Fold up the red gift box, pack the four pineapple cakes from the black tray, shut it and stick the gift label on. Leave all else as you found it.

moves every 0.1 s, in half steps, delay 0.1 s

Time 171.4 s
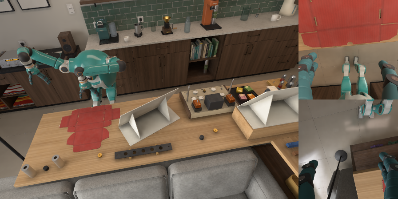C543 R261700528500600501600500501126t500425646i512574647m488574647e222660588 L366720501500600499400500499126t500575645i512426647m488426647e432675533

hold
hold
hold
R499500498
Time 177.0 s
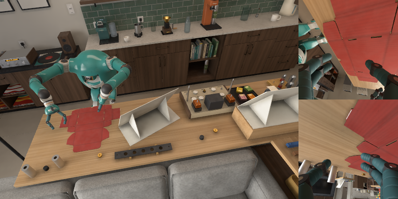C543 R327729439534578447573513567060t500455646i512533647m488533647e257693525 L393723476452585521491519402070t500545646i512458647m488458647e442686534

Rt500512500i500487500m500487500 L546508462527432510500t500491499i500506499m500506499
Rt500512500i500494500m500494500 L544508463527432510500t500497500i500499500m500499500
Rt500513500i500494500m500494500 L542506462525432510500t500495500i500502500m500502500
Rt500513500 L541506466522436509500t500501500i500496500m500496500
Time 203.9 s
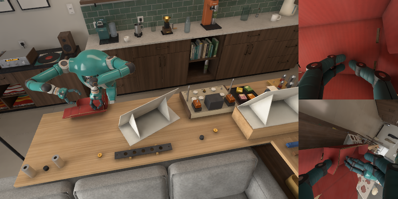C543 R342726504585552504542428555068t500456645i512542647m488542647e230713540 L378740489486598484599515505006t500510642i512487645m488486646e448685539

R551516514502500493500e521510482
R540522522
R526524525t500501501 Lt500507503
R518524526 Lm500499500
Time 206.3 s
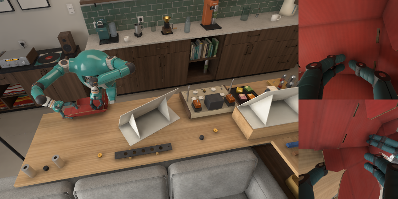C543 R341731474578562502550435557068t500456646i512542647m488542647e248713528 L378740489486598484599515505007t500509642i512486645m488485646e448685539

R520472546505500483500e473502514 Li500498501
R535482539504500482500t500502499 Lt500507503
R546494528503500484500t500503499
R553508513502500489500 Lt500506503
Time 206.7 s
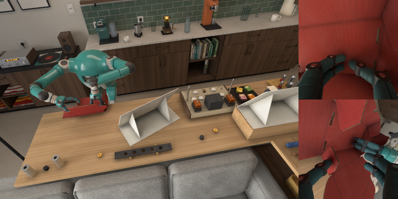C543 R346726482585553503543429555070t500455646i512542647m488542647e244714530 L378740489486598484599515505007t500510642i512486645m488485646e448685539

R553516500502500493500t500503500 Lt500505503i500498501m500501500
R545522488t500502500 Li500499501
R534524482
R525524481 Li500499501
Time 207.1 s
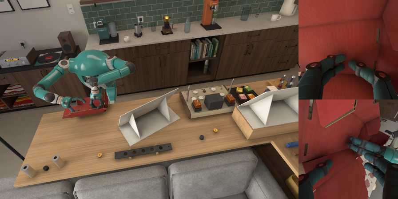C543 R356729482587550504540426554066t500458645i512542647m488542647e249718528 L378740489486598484599515505007t500510642i512486645m488485646e448685539

R512514487 Li500498501
R491490505e487490505 Lt500506503m500499500
R471470519t500497501e466478512
R451464517499500503500e457474517
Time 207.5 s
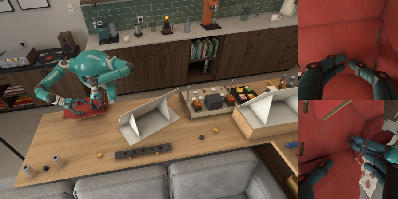C543 R356728482587550503540426554066t500459645i512542647m488542647e249717527 L378740489486598484599515505007t500510642i512486645m488485646e448685539

R440472504500498506500 Lt500507503i500497501
R435484491500498511500
R442498487492490513500
R461512493477468512500 Lt500506503i500498501m500501500
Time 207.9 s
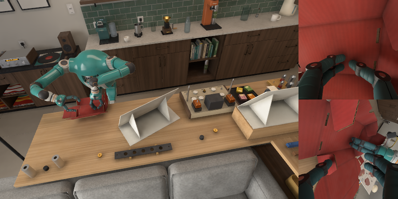C543 R344724482584555504544430556068t500457646i512542647m488542647e244713530 L378740489486598484599515505007t500510642i512486645m488485646e448685539

R478520499468448511500 Lt500505503i500499501
R486524503464438511500e541496479
R489522504461438510500e541488479
R487522505461438510500
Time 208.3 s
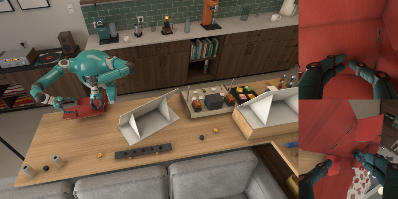C543 R339729482575564520521450584068t500457646i512542647m488542647e249713527 L378740489486598484599515505007t500510642i512486645m488485646e448685539

R489518504467448509500 Lt500506503i500498501
R494512500483472506500 Lm500499500
hold
hold
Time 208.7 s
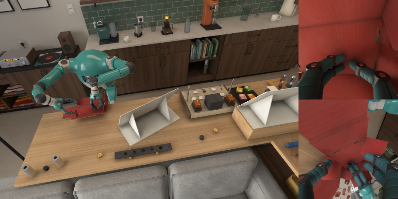C543 R336732483565571528496467594068t500457646i512542647m488542647e255711524 L378740489486598484599515505007t500510642i512486645m488485646e448685539

R502500499500500500500 Lt500507503
Rt500498500i500502500m500502500
Rt500485500i500515500m500515500
Rt500464495i500536496m500531497 Li500497501
R499502498t500452486i500547488m500549487
Rt500456480i500542483m500545482
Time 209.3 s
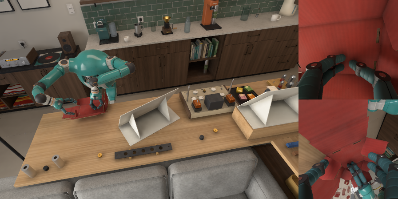C543 R337732483565571528496467594097t500442646i512557648m488556647e256711524 L378740489486598484599515505007t500510642i512486645m488485646e448685539

Ri500527485
Ri500515490m500515490
Rt500494495m500506496
hold
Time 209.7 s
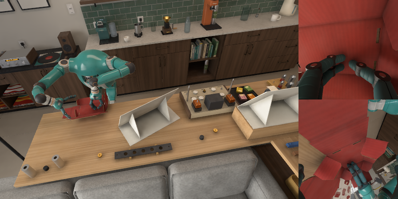C543 R336732483565571528496467594126t500400629i512600630m488601629e255711524 L378740489486598484599515505007t500510642i512486645m488485646e448685539

Rt500499498 Lt500506503i500498501m500501500
R513504502i500501499 Lt500505503i500499501
R541508507
R560512513
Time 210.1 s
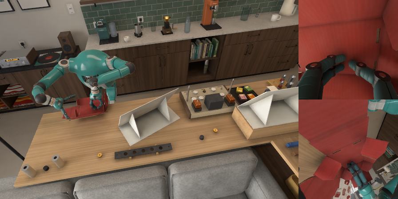C543 R338732484565571528496467594126t500399626i512601629m488602629e257712524 L378740489486598484599515505007t500510642i512486645m488485646e448685539

R562508518497500499500
R543504525492498496500e500504500 Li500498501
R514496533487494492500e470506511 Lt500506503
R493498541481490488500e448516521 Lm500499500
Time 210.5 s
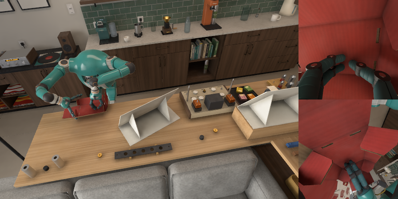C543 R348733488566571525495471595126t500398625i512601629m488602629e257713524 L378740489486598484599515505007t500510642i512486645m488485646e448685539

R486512539475486483500
R485526531470482481500 Lt500506503i500497501
R485536518470482481500
R489534510476486485500 Li500498501
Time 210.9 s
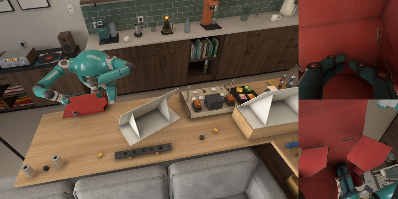C543 R346735494571568518486488598126t500398625i512601629m488602629e248718528 L378740489486598484599515505007t500510642i512486645m488485646e448685539

hold
Lm500501500
hold
hold
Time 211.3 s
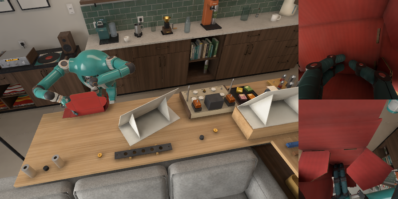C543 R344739495575564514481501598126t500398625i512601629m488602629e244723531 L378740489486598484599515505007t500510642i512486645m488485646e448685539

R501504497i500491505m500491505
R501504491i500487508m500487508
R500502489i500487508m500488507 Lm500499500
R500500487500498500500i500488508m500488508
R500500487i500488508m500488508
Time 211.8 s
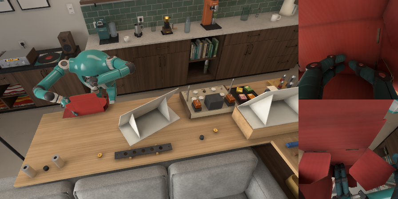C543 R344739494575564515480500598126t500398625i512589637m488590636e245723530 L378740489486598484599515505007t500510642i512486645m488485646e448685539

R499498485i500489507m500500499
R498500484i500489506m500500499
R500502483t500504503i500499500m500493504
R500500483t500511508i500493502m500485508 Lm500501500
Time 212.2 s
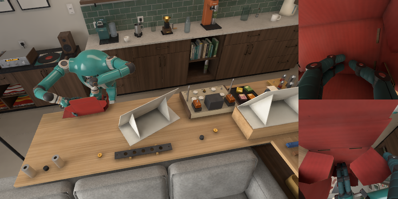C543 R344738491575564516479500598126t500398625i512578644m488591636e247723530 L378740489486598484599515505007t500510642i512486645m488484646e448685539

R499500485t500518512i500485505m500478511
R499506490t500517511i500481506m500476511
Rt500517509i500479506m500475510
Rt500518509i500479505m500478508
